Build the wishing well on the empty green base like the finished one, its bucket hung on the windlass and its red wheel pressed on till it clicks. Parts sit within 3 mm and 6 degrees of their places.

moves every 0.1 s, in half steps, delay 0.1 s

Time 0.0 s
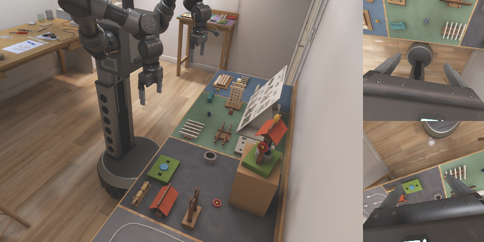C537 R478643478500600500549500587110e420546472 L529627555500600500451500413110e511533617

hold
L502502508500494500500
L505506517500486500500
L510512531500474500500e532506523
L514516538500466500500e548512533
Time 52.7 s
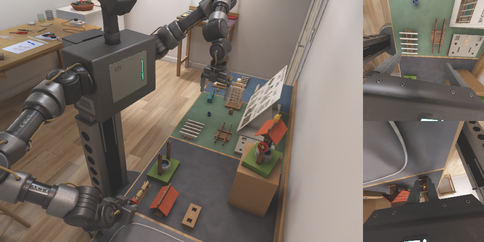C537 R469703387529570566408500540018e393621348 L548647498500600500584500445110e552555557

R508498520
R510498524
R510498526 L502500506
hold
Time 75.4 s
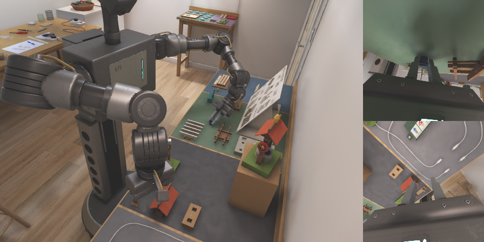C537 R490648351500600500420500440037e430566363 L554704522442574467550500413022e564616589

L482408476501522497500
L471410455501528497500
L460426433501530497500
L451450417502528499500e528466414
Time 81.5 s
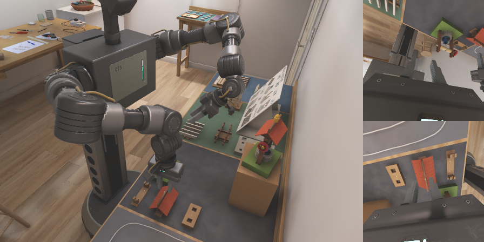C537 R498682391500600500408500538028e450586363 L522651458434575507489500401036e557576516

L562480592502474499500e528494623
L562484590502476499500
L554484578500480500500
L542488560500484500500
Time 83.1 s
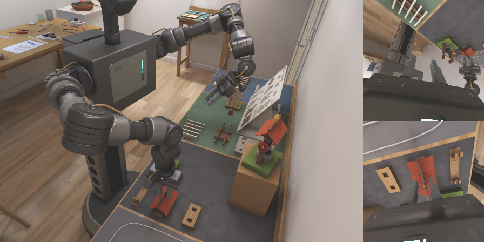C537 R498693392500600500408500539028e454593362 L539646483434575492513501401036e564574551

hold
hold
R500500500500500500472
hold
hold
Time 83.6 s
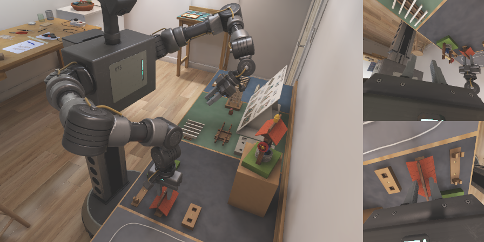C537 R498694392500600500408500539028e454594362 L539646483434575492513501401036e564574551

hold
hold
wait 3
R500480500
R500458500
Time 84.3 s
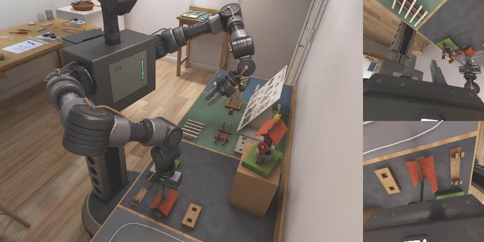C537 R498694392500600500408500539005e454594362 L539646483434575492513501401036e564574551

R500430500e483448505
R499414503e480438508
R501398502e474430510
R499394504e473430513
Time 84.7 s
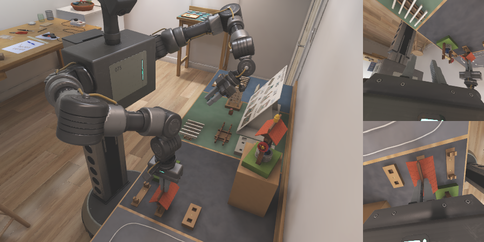C537 R498679392500600500408501539005e450582364 L539646483434575492513501401036e564574551

R499394517e477430520
R499402536e487436525
R497424566e506448532
R497452591e524460537
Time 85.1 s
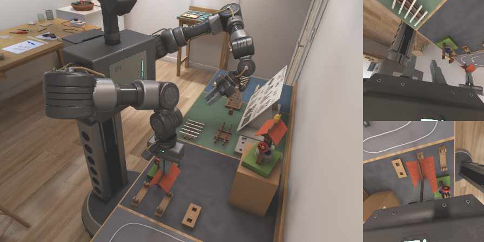C537 R498661395501600500408501539005e446572367 L539646483434575492513501401036e564574551

R496478608e542474541
R495494611e550482545
R495502613e555486550
R494508607e556492552
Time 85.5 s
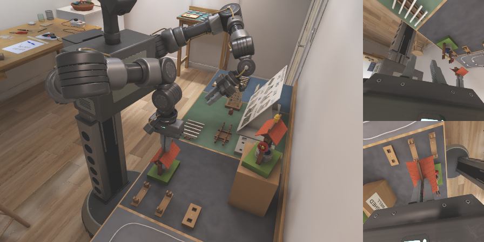C537 R497655418500600499408500539005e457565378 L539646483434575492513501401036e564574551

R496518587e550500541
R496526562502500499500
R499522532
R499510509
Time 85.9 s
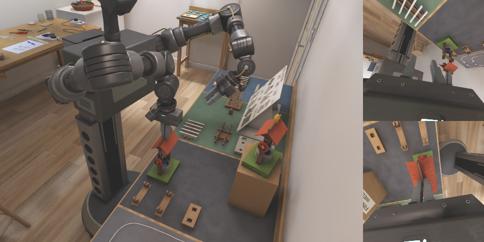C537 R496658434500600500408500539005e465566385 L539646483434575492513501401036e564574551

hold
hold
hold
R497512499
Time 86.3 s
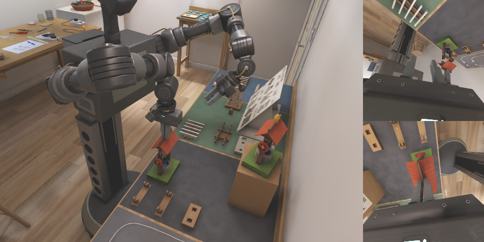C537 R496659434500600500408500539005e465566385 L539646483434575492513501401036e564574551

R495524497
R494528495
R497520497
R498516501
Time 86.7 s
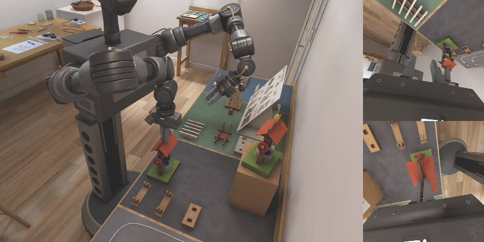C537 R495663433500600500408500539005e467569384 L539646483434575492513501401036e564574551

R499514503
hold
R500504500
hold
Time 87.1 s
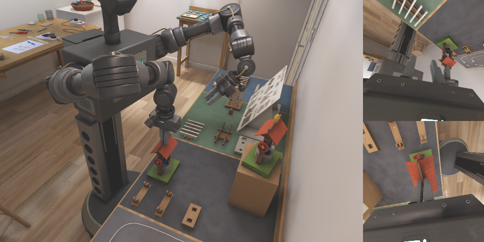C537 R495665434500600500408500539005e468571384 L539646483434575492513501401036e564574551

hold
R500500500500498500521
hold
hold
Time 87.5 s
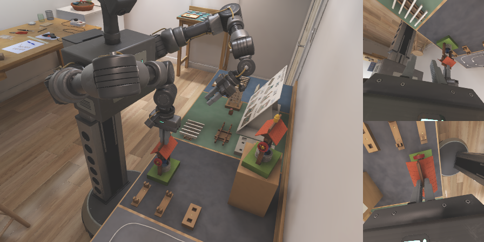C537 R495665433500600500408500538015e468571384 L539646483434575492513501401036e564574551

hold
R499494498
R499486498
R499468496
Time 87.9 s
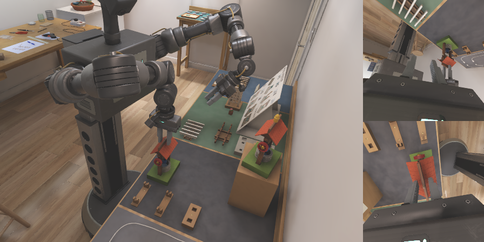C537 R495665433500600500408500538026e468571384 L539646483434575492513501401036e564574551

R497450497
R490446476
R478458442
R468470411e418486444
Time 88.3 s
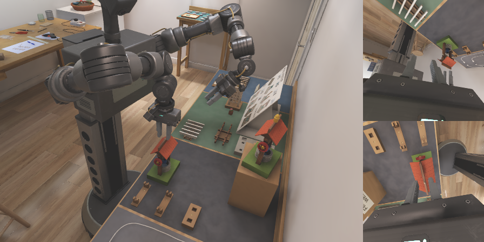C537 R494656430500600500408500538026e463565383 L539646483434575492513501401036e564574551

R463476401e411492442
R463478401e410496446
R464478406e412498454
R467478416e417486469
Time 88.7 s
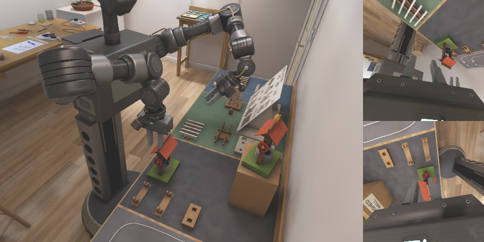C537 R487651411500600500408500538026e445564372 L539646482434575492513501401036e564574551

R474482431e434484483
R483488453e457488490
R493494477
R498498494
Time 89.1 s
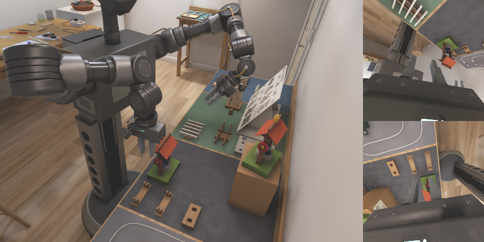C537 R482648398500600500408500538026e432562367 L538646483434575492513501401036e564574551

hold
hold
B500500501
B500500508
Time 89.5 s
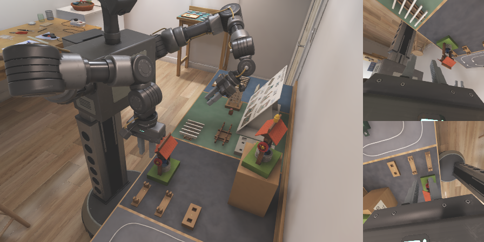C537 R482648398500600500408500538026e431561367 L539646483434575492513501401036e564574551

B500500521
R503500501 B500500537
L502500506 B500500550
B500500562
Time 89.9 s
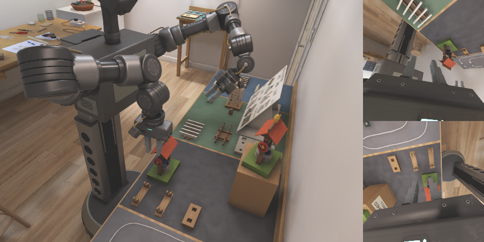C537 R492648403500600500405500530026e444561368 L540646493435575486522501402036e559574564

R501498504 L502500506 B500500570
B500500576
R501500502 B500500577
R501500502 B500500574
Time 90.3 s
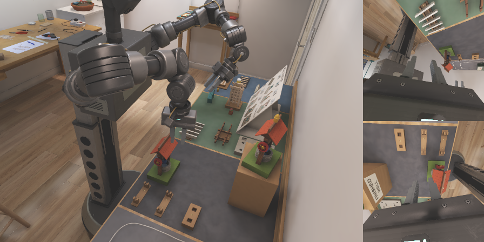C537 R510648417500600500401500512026e466561372 L541646514439575475539501408036e548574584

B500500570
B500500561
B500500550
R497500497 B500500537
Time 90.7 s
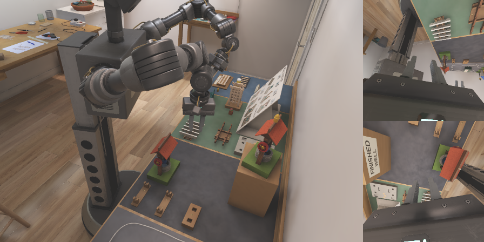C537 R525648435500600500400500493026e492561383 L537646536445575463556501417036e530574607

L499500496 B500500522
L500500494
R499500496
hold
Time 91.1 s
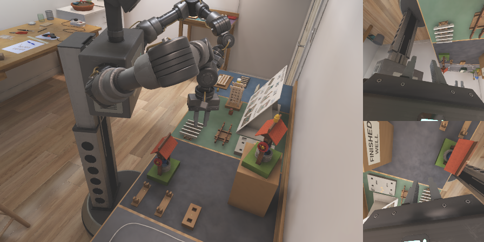C537 R529648441500600500401500487026e501561388 L535646542447575460561501420036e522574614

hold
hold
L499500503498500501500
R500500500
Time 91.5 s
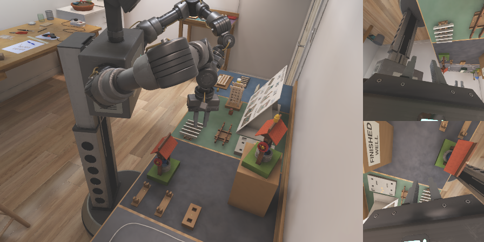C537 R529648440500600500401500487026e500561387 L535646542447575460560501420036e523574614

hold
hold
L512512524506498494500
L526526550515494487500
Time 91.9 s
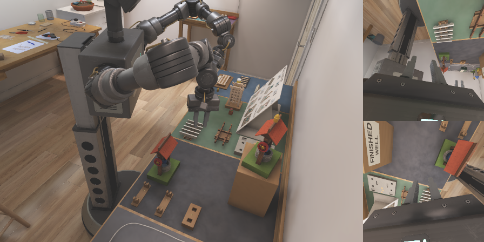C537 R529648440500600500401500487026e500561387 L535646542447575460560500420036e523574614

L543538577522490483500
L551546591527488479500
L554550598530488476500
L557552602532488473500
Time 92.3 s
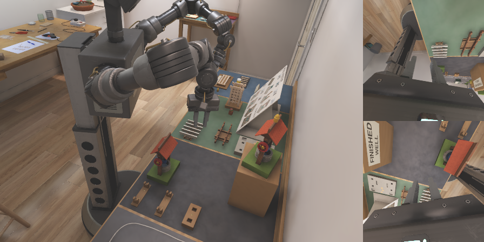C537 R529648440500600500401500487026e500562387 L544654557459586469566504425036e521571615

L555552602530488474500e497514518
L558550605530488474500e501530525
L556550604530488476500e501530523
L556550606532488475500
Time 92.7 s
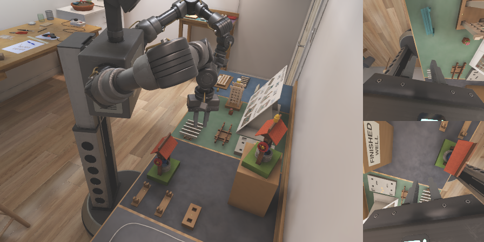C537 R529648440500600500401500487026e500561387 L555664577477596485573507432036e520573618

L556550604532488473500e502528518
L556548600532486473500e503536522
L554554598532486473500
L550558593532488473500e507544517
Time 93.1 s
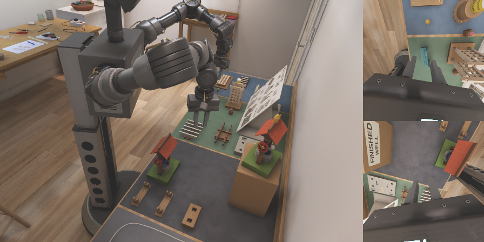C537 R529648440500600500401500487026e500561387 L566674598494600504580507440036e520579622

L544566581529488472500e507550517
L537570566526488471500e509554514
L527568546523490474500e510560512
L517560526519492479500e511556507
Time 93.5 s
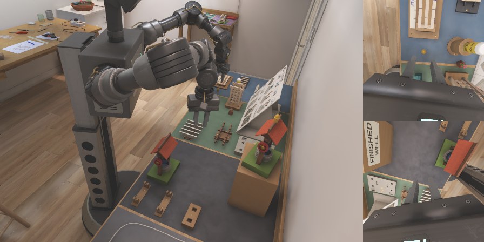C537 R529648440500600500401500487026e500562387 L574687613511597523586503448036e522588625

L507538510510496486500
hold
hold
hold
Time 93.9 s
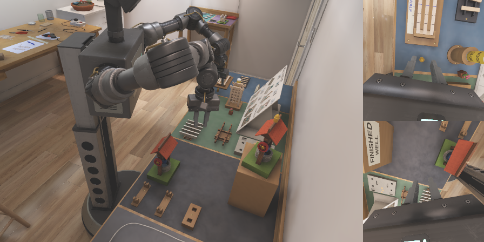C537 R529648440500600500401500487026e500562387 L576694616517594530587500450036e523596626

hold
L501520502498498501500
L499540504499498503500e505534503
L499554503e506550505
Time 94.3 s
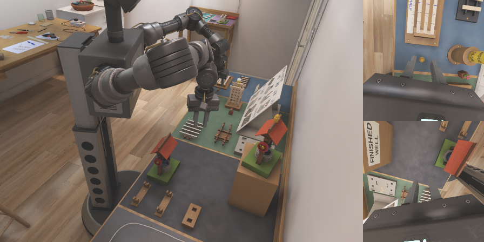C537 R529648440500600500401500487026e500562387 L576696616517594529587500451036e523597626

L500552500
L500540500
L500524500
hold
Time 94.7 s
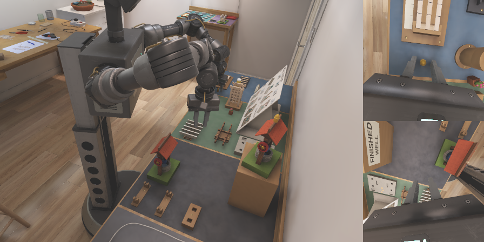C537 R529648440500600500401500487026e500561387 L576706616516594530587500451036e525606626

L497504499
hold
L500500500500500500472
hold
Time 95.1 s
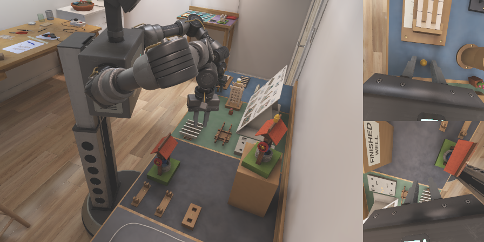C537 R529648440500600500401500487026e500561387 L575706616516594530587500451036e525606626

hold
hold
hold
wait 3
L497476499500496500500
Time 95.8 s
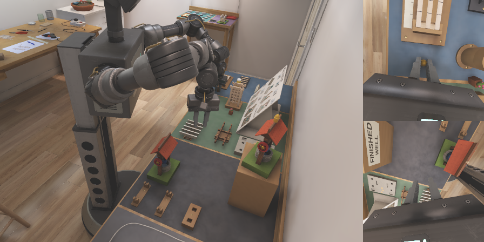C537 R529648440500600500401500487026e500561387 L576706616516594530587500451015e525606625

L497448497498490501500
L494416487496478499500
L487402477496468499500
L477400455498462501500e506432471
